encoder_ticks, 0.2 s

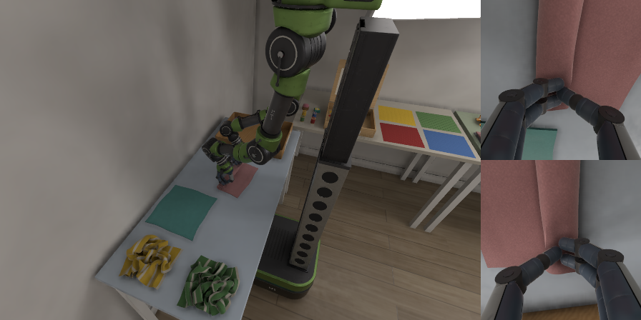R joints -20 5 65 14 -106 22, 369 -89 834, 3 0 -100, 100 -5 3, 0, tips 0 -7 143, 12 6 145, -12 6 145. L joints -21 6 64 11 -106 17, 374 90 834, 3 0 -100, -100 5 -3, 0, tips 0 3 142, 12 -5 144, -12 -5 144. Torso joints 840. Base. Camera -20 869 1760, 27 -70 -66, -93 -36 0
1820,2101,2790,2212,846,2301,0,0,-7,143,12,6,145,-12,6,145,1814,2113,2776,2178,838,2243,0,0,3,142,12,-5,144,-12,-5,144,840,0,0,2048

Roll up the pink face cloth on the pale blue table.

1821,2100,2791,2212,850,2299,4,0,-11,145,12,10,147,-12,10,147,1816,2112,2777,2177,842,2241,0,0,5,143,12,-5,145,-12,-6,145,840,0,0,2048
